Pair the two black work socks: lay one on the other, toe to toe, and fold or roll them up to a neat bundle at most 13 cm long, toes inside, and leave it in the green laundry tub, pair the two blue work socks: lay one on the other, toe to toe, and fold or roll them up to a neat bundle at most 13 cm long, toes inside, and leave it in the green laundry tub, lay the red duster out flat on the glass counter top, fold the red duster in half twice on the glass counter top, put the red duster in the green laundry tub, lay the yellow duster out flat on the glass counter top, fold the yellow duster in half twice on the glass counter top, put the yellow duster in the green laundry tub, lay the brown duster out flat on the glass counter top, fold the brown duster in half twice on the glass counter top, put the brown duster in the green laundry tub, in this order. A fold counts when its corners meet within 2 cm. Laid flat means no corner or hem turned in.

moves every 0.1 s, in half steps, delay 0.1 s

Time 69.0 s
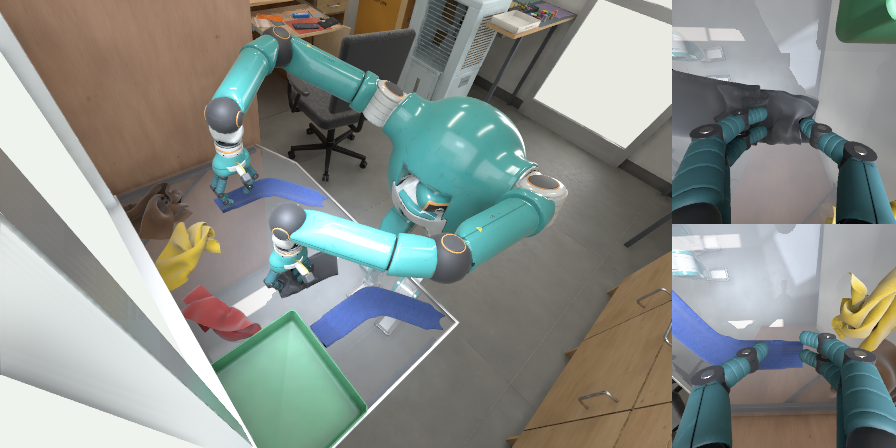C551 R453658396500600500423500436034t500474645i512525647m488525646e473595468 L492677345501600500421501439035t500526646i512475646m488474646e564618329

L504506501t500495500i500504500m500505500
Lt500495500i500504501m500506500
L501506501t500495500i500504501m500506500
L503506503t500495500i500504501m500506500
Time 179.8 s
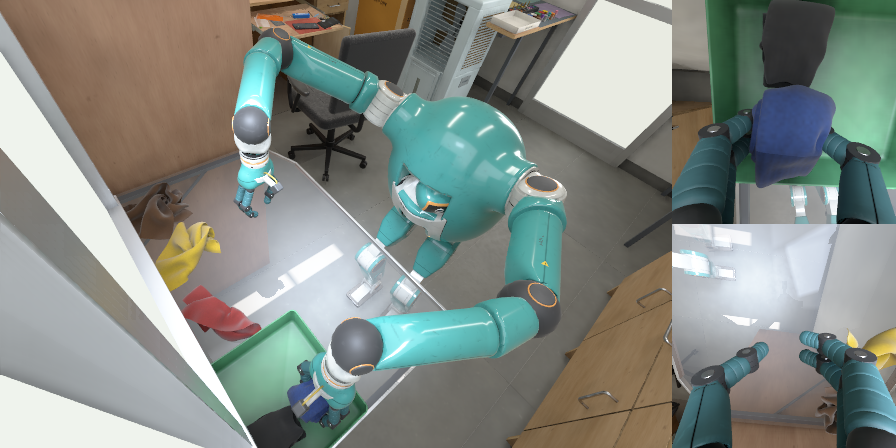C551 R470654385500600500435500424034t500474645i512525646m488525646e473593459 L511668277484598486436500577030t500529645i512481646m488481646e593614304

hold
hold
L501506501
L503514503
L504518501
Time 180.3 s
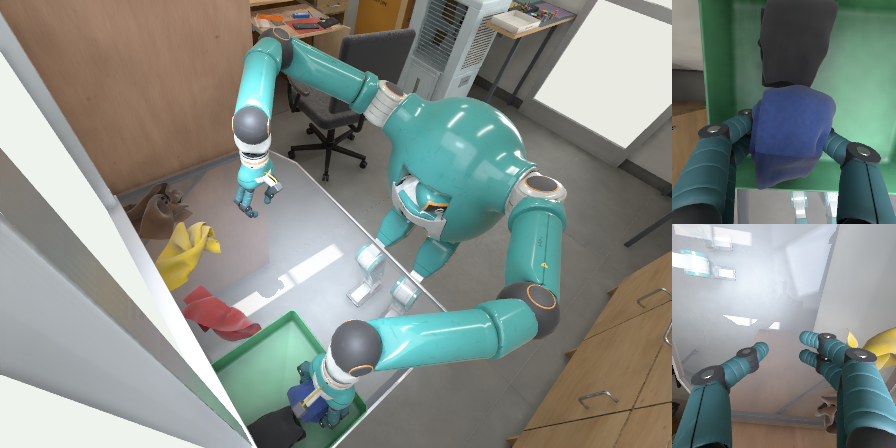C551 R470654385500600500435500424034t500474645i512525646m488525646e473593459 L511670277484598486436500577030t500529645i512481646m488481646e593615304

L503516500
L501514501
L503514503
L504516501
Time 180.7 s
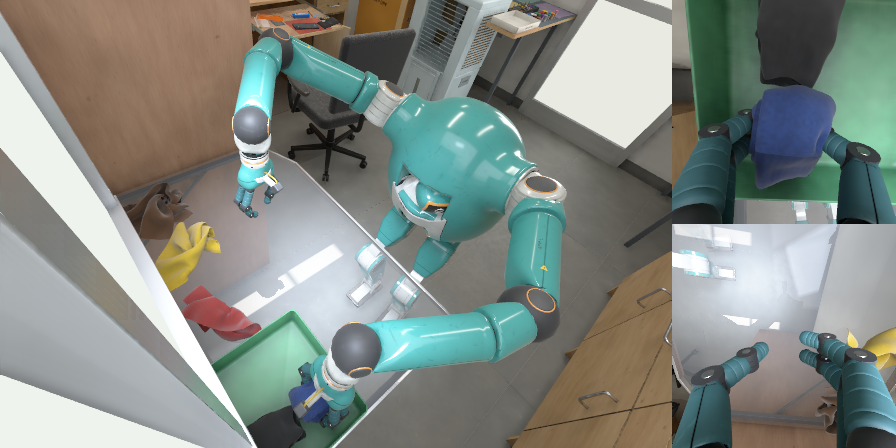C551 R470654385500600500435500424034t500474645i512525646m488525646e473593459 L512674278484598486436500577030t500529645i512481646m488481646e594617303

L504516501
L501510501
hold
hold
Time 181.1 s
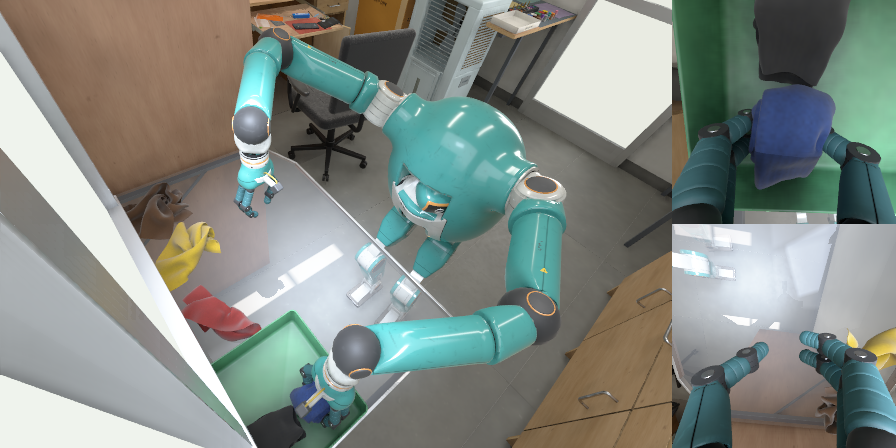C551 R470654385500600500435500424034t500474645i512525646m488525646e473593459 L512676278484598486436500577030t500529645i512481646m488481646e595618303

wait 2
Lt500502500i500497501m500497500
L499500501t500511501i500485502m500485501
L497500503t500520501i500472501m500472501
L497500503t500521500i500472500m500472500
L497500503m500476498
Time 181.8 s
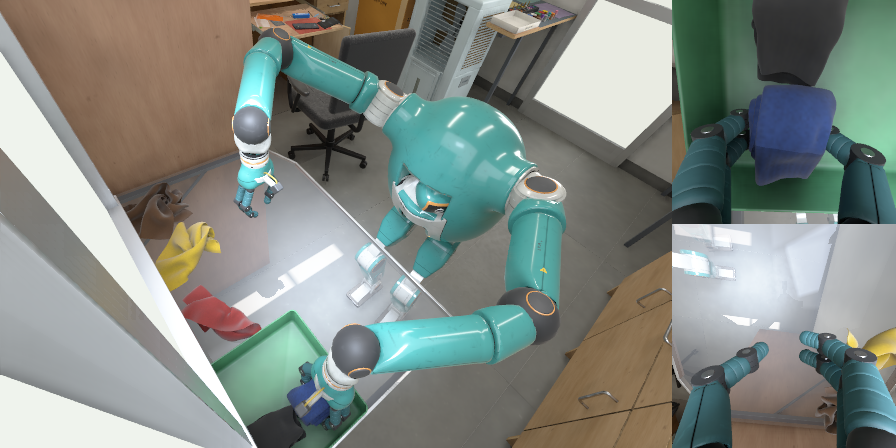C551 R470654385500600500435500424034t500474645i512525646m488525646e473593459 L512676278484598486436500577054t500539646i512468648m488468648e594618303

Li500490499m500485498
L499500504i500496499m500495499
L499500504m500501500
L497500503
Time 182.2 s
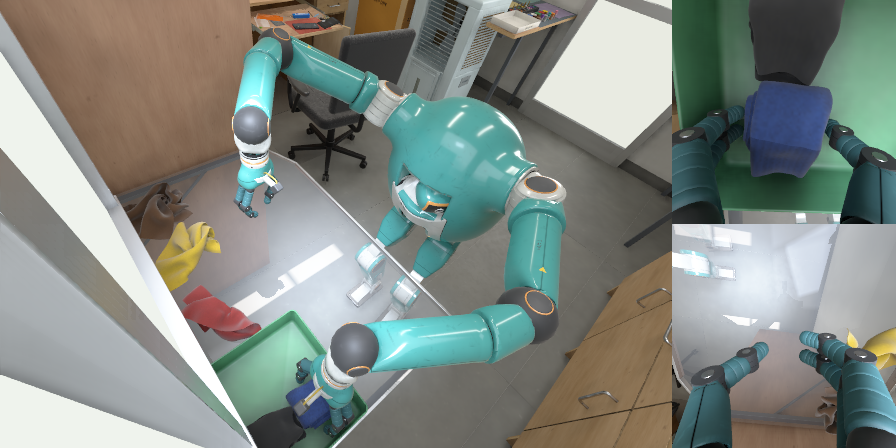C551 R470654385500600500435500424034t500474645i512525646m488525646e473593459 L511676279484598486436500577089t500553645i512448647m488446646e594618303

hold
L497500503
hold
L497500503
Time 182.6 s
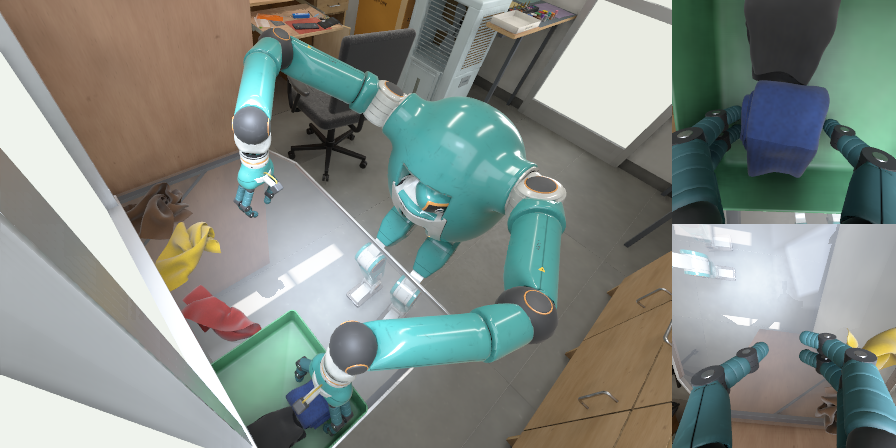C551 R470654385500600500435500424034t500474645i512525646m488525646e473593459 L511676279484598486436500577088t500553645i512448647m488447646e593618303

L496500504
hold
L499500504
L499500504
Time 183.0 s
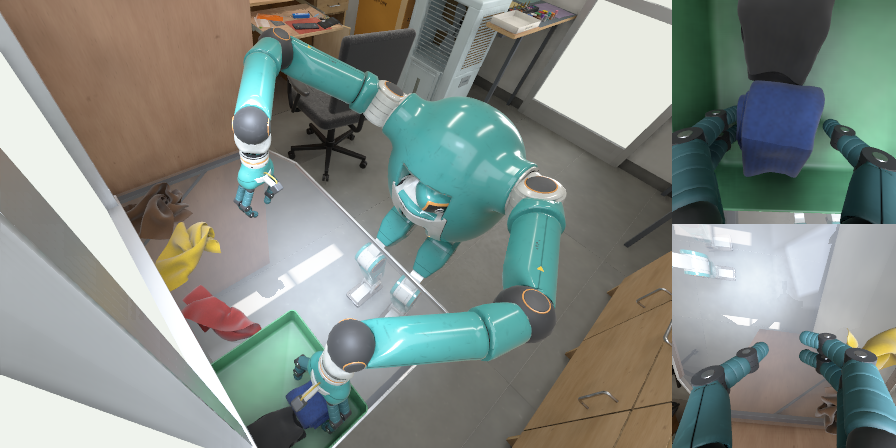C551 R470654385500600500435500424034t500474645i512525646m488525646e473593459 L510676280484598486436500577088t500553645i512448647m488448646e593618303

L497500503
L497500503
L497500503
L497500503
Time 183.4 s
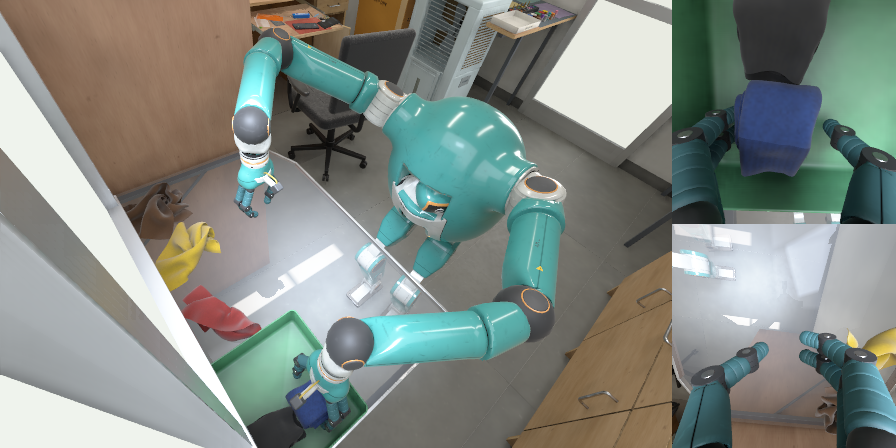C551 R470654385500600500435500424034t500474645i512525646m488525646e473593459 L510676281484598486436500577088t500553645i512448647m488448646e593618304

hold
hold
hold
L501494501
L501488501
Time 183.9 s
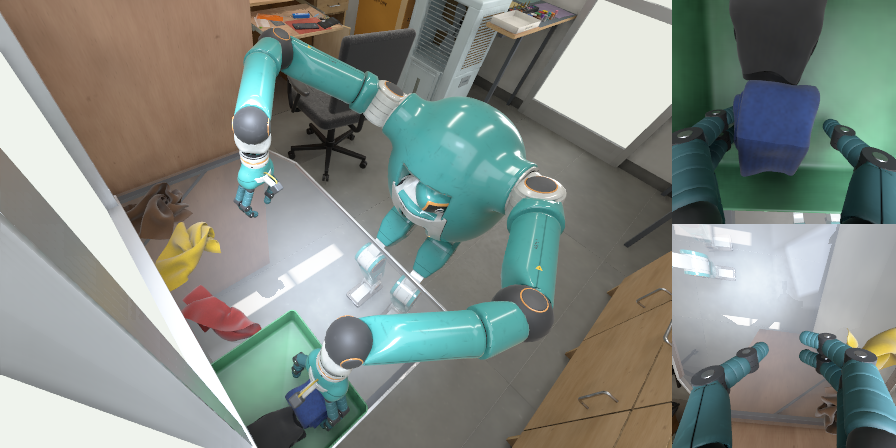C551 R470654385500600500435500424034t500474645i512525646m488525646e473593459 L509676281484598486436500577088t500553645i512448647m488448646e592618304

L503482500
L504478501501500499500
L503470503
L503464503
